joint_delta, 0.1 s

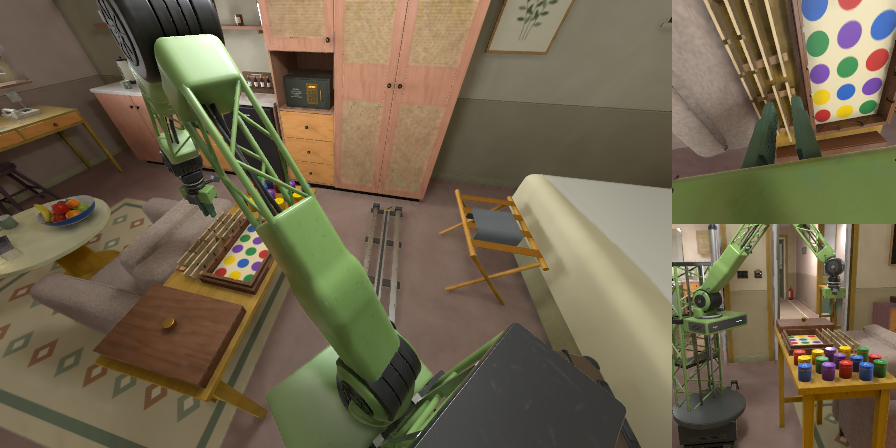R joints -12 37 104 0 39 61, 825 162 161, 0 0 -100, -75 -66 0, 20. Torso joints 609. Base. Camera 6 147 754, 58 -42 -70, -59 -81 0

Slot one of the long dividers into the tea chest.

R497511493500496503500 B500500500
